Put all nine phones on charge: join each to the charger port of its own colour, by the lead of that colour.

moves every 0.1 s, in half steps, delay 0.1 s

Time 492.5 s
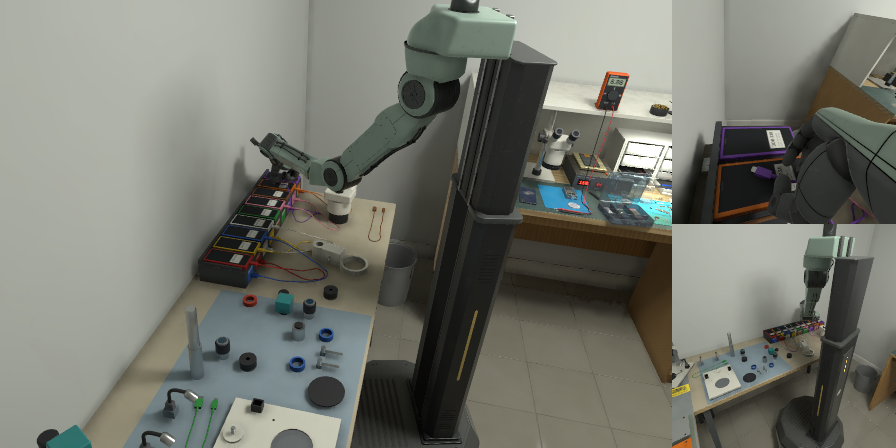C531 R454721695476595522568500573005t522539628i524575630m508552590r487549580e510660596

R499520506500488500500
R500522502
R500520500
hold
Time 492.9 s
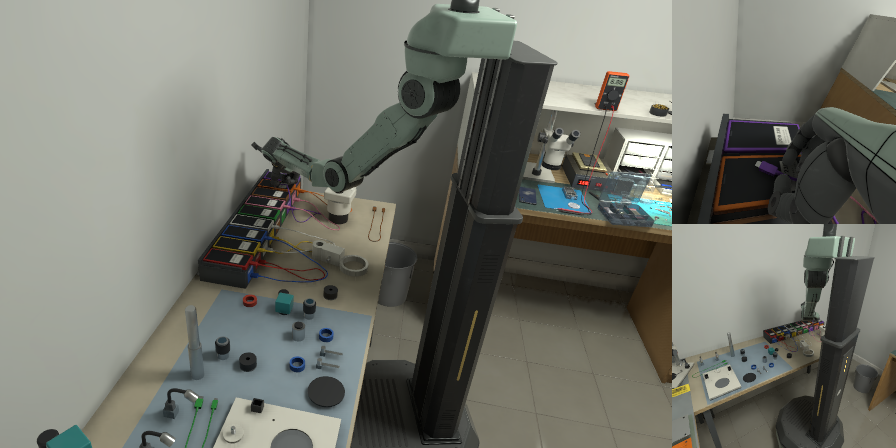C531 R454725696475595521564500577005t522539628i524575630m508552590r487549580e510661596

R500502500
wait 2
Rt500502500i500497500
Rt500504500i500495500
hold
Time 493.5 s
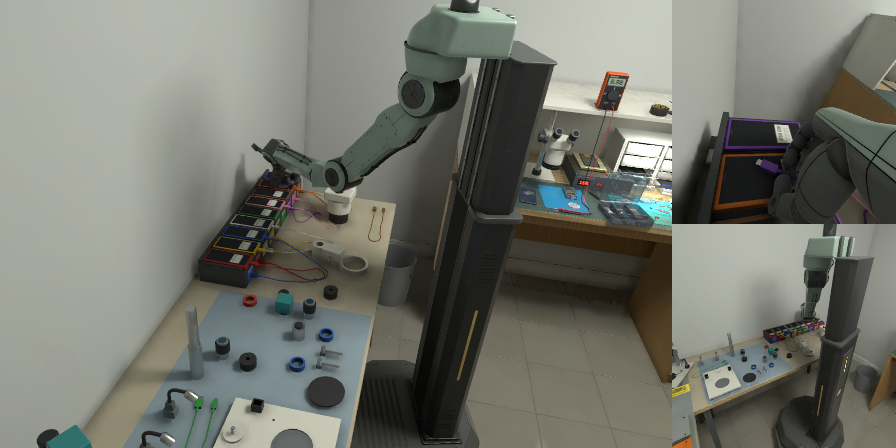C531 R454725696475595521564500577004t522540628i524573630m508552590r487549580e510661596

Ri501495500
Rt500502500i501495500
Rt500502500i501495500
Rt500503501i500495500
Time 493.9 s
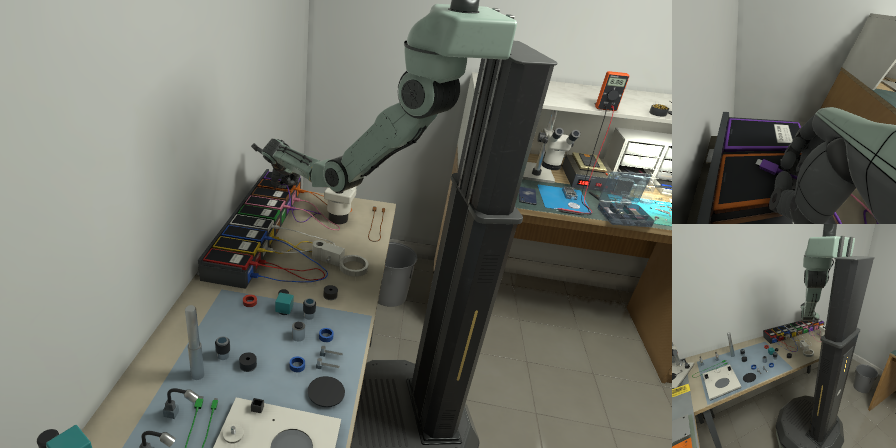C531 R454725696475595521564500577000t523543628i525567631m508552590r487549580e510661596

Rt500503501
Rt500504500
Rt499500500
Rt500502498i501497498m500500499r500500499
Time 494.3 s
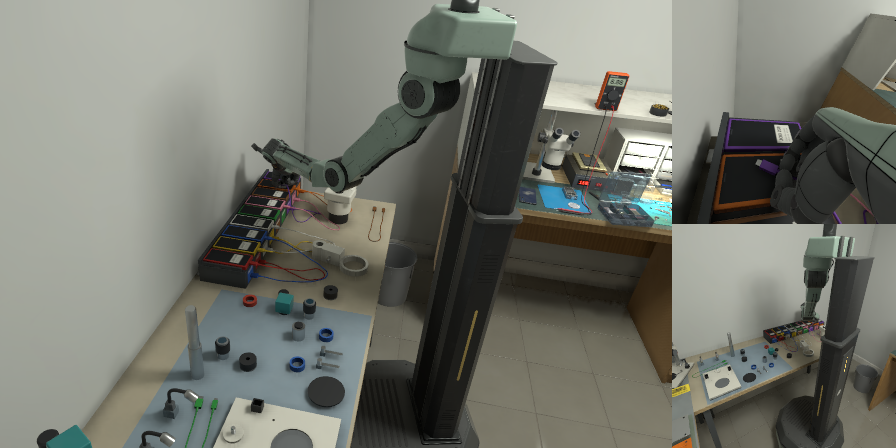C531 R454725696475595521564500577000t523546629i525564631m508552590r487549580e510661596

Rt500504498i501495497m500500496r500500496
Rt500503498
Rm500500496r500500496
Rt500502499i500497499m500500496r500500497
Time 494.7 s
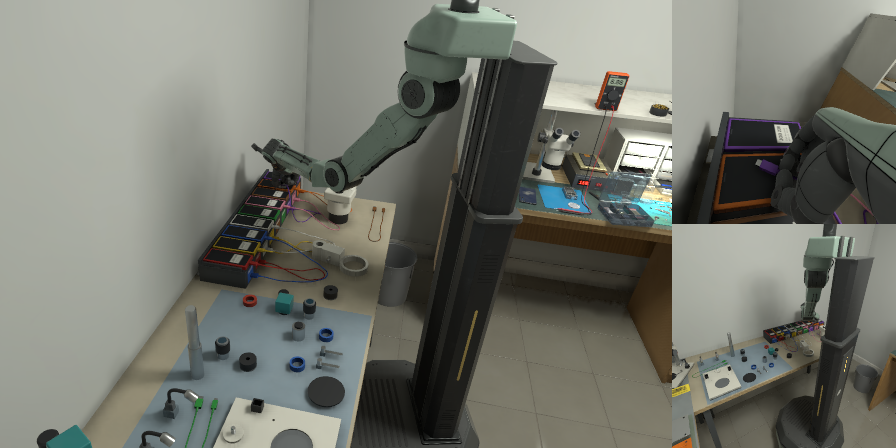C531 R454725696475595521564500577000t523546628i525564631m508552586r487549576e510661596

Rm500500496r500500497
Rm500500497r500501497
hold
hold
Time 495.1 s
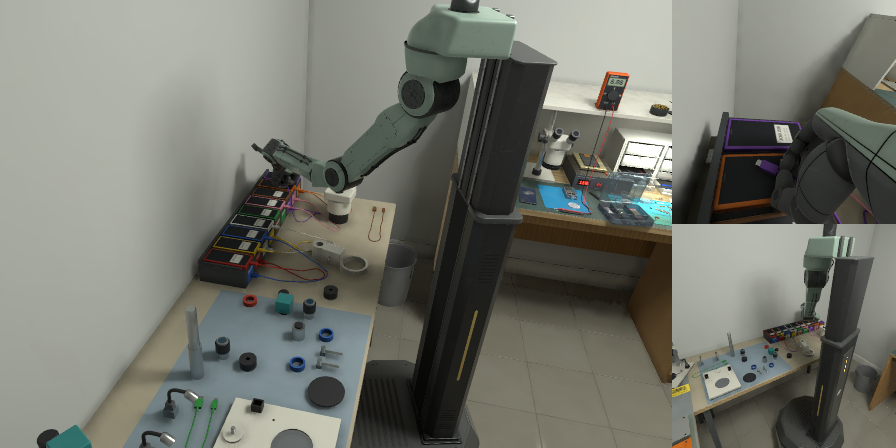C531 R454725696475595521564500577000t522545628i525563631m508552582r487549572e510661596

R500500500
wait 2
R500486500
R504474501
R518476512500504500500
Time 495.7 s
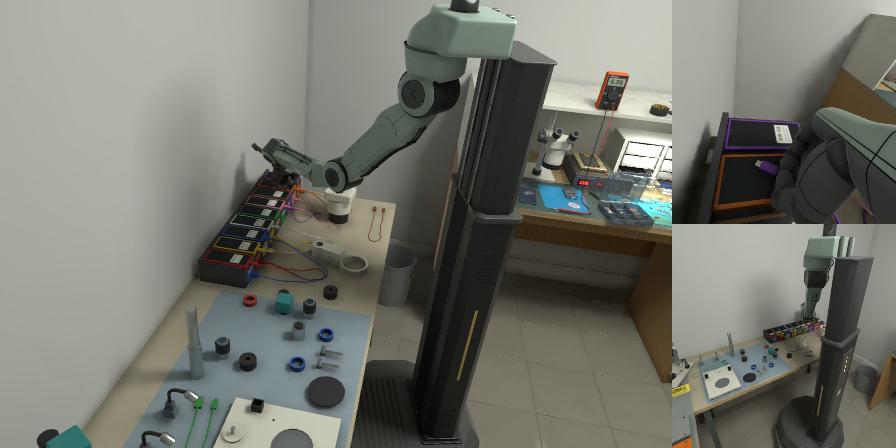C531 R454723696475595521564500577000t522545628i525563631m508552581r487550572e511661596

R536486524498508500500
R547492530498510500500
R551498533500510498500
R551500531500510498500
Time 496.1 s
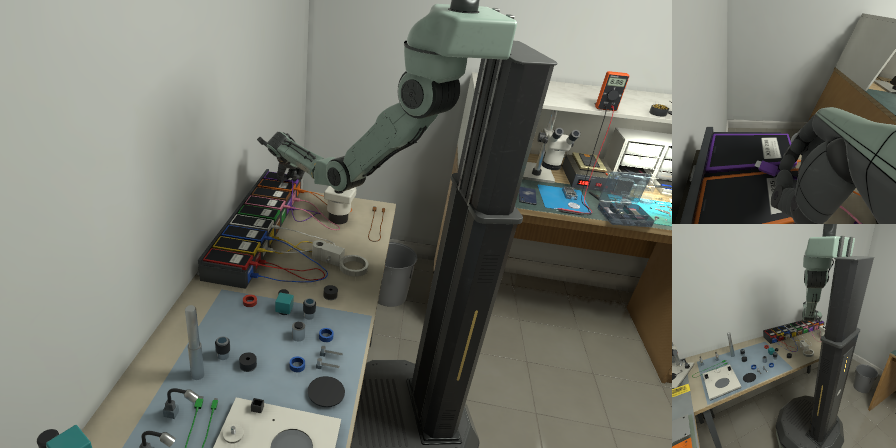C531 R462721701477595521568500573000t522545628i525563631m508552581r487550572e514661599

R553500531498510498500
R553500529498508498500
R554502525498506498500
R557502522498506498500
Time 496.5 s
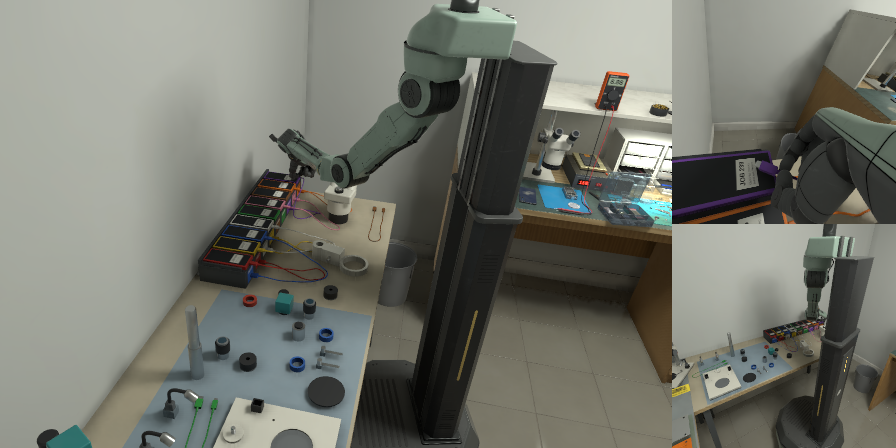C531 R474721708480595522573500568000t522545628i525563631m508552581r487550572e517660603

R557502522498504498500
R555504519
R552506517498498498500
R539512508498488498500
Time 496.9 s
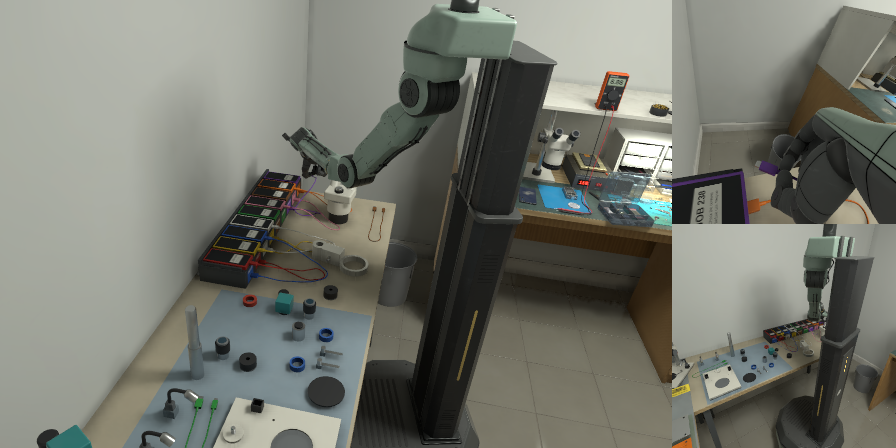C531 R487722713481596521574500567000t522545628i525563631m508552581r487550572e523662604

R527518499498478498500
R516518493498480498500i501497498
R507510495500486498500m500501499
R503506496
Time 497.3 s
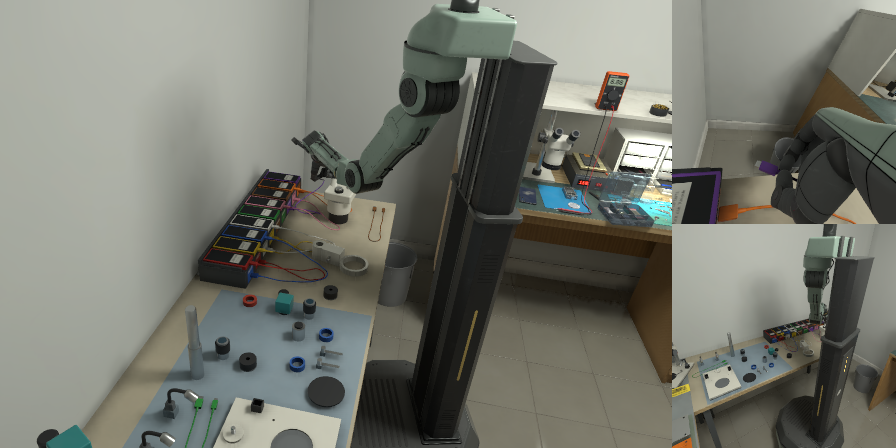C531 R492725713480597517565500576000t522545628i525563631m508552581r487550572e527665601

R502502498500498500500
hold
hold
R494498499500494502500
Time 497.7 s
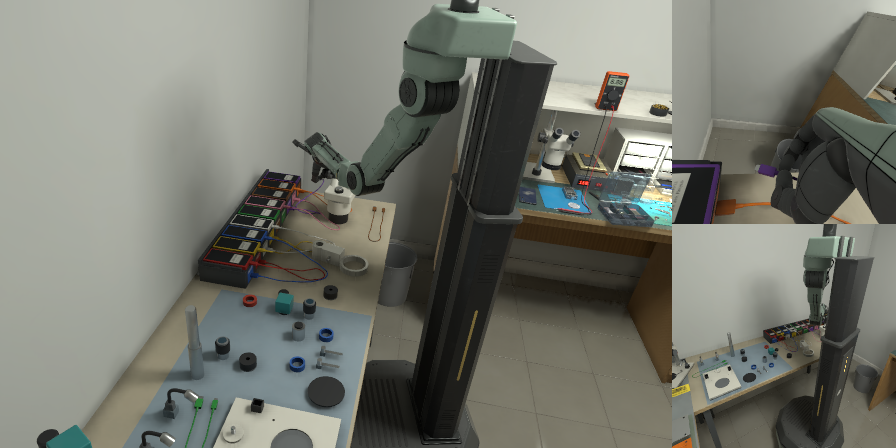C531 R492726712480597517563500578000t522545629i525563631m508553580r487550572e528666601

R490498498499486504500
R484498497496480507500
R481498494496474509500
R478498496495470513500t500503499
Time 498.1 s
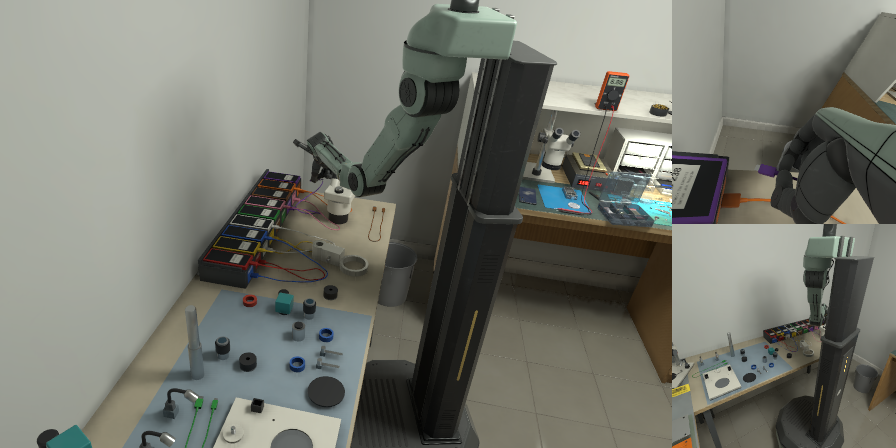C531 R489725712475596512553503585000t522545629i525563631m508553580r487550572e530667600

R481500494495470515500i500496498
R484502497496474518500t500504498m500500498r500501498
R489506496496478518500t501505497i501495497m500500497
R493504496497482514500t501506497i501494497m500500497r500501497
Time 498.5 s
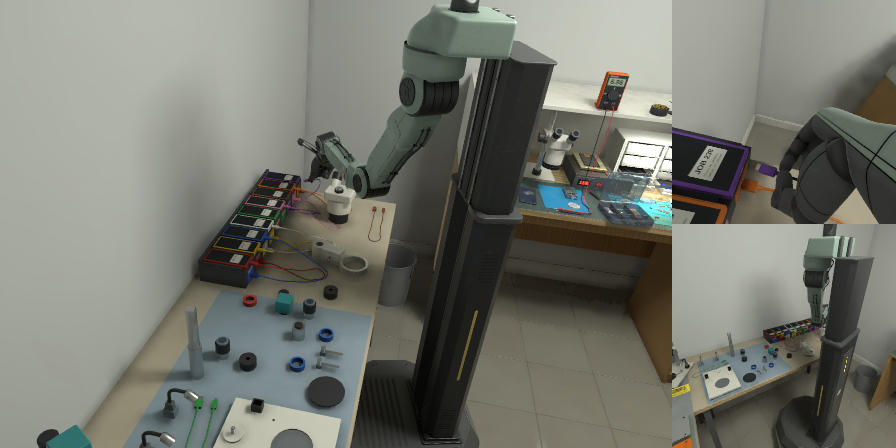C531 R485726710463593502534511594000t522545629i525563631m508553579r487550570e534668600

R494502499498488510500r500501498
Rt501505498i501496498m500501498
Rt500503499m500501500
Rm500500502r500499502
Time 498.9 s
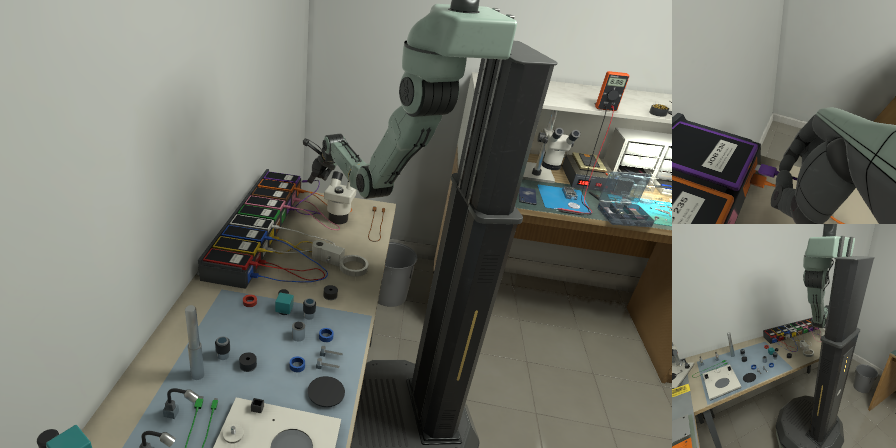C531 R483726710457590498526514596000t522545629i525563631m508554576r487552568e535668600

Ri500497498m500499503
Rm500499503r500499503
R496498499
R492498498
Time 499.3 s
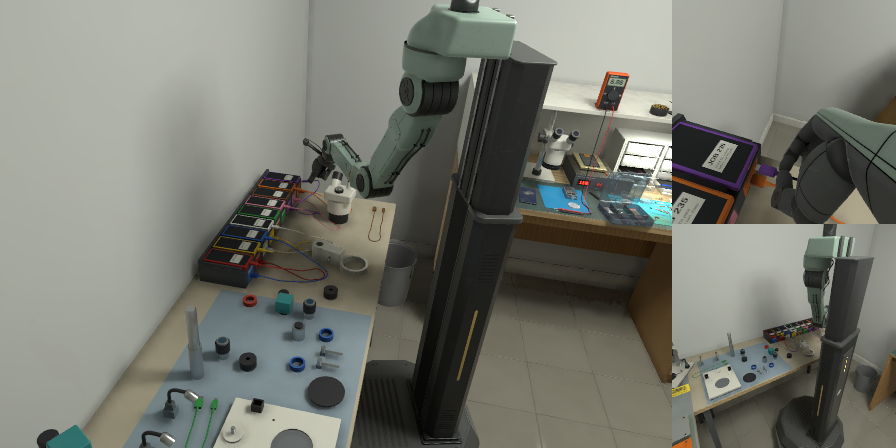C531 R483726710457590498526514596000t522545629i525563631m508553580r487550571e535668600

R490498500
R490500500
R491500502
R493500503
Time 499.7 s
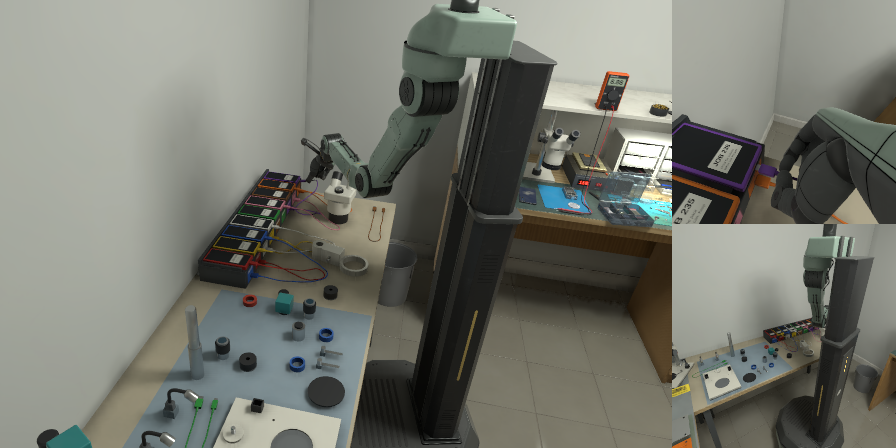C531 R481726710457590498526514596000t522545629i525563631m508553580r487550571e534667601

hold
R496500499t501504498i501496498
Rm500500499r500500499
Rr500500498
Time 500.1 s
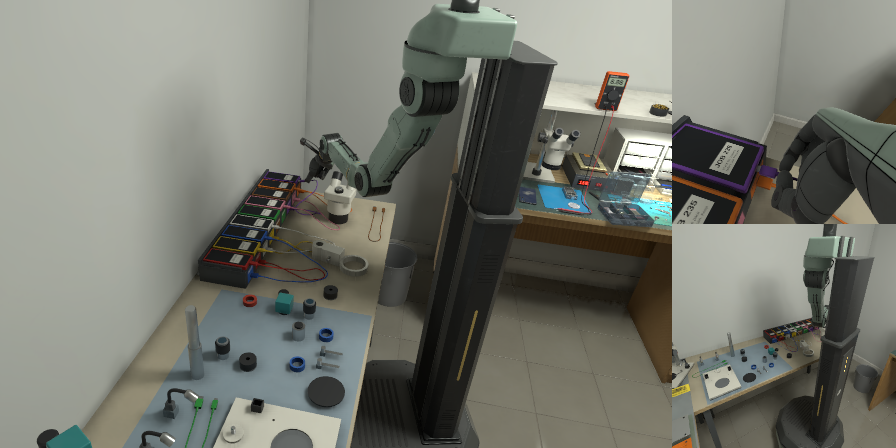C531 R480726710457590498526514596000t522546628i525562630m508553580r487550571e534667601

Rt501504498m500500498
Ri501496498m500501498r500501498
Rt501505498m500501498
Ri501495497m500501498r500501498
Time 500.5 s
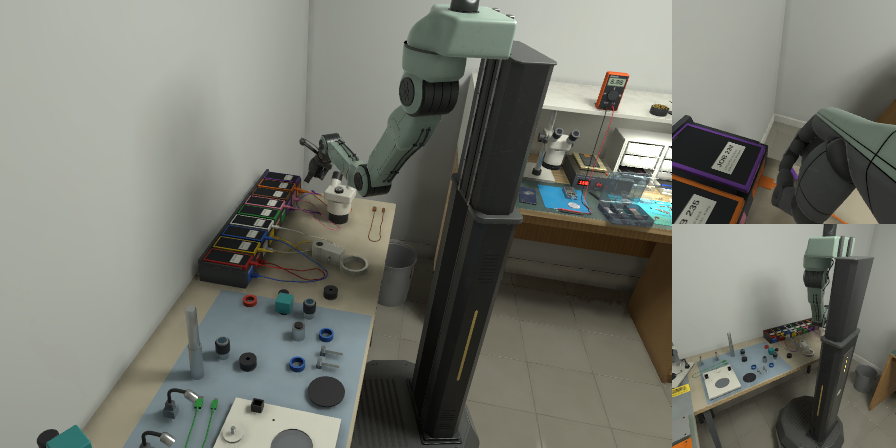C531 R480726710457590498526514596000t522547628i526561630m508554578r487551569e534667601

R502498500t501505498m500500499
R502488498500504500500t501502498i500500498m500499502r500499502
R505480497500510498500t500496500i498507500m500500507r500499506
R507484497499518494500t500491501i498512501m500499512r500496509
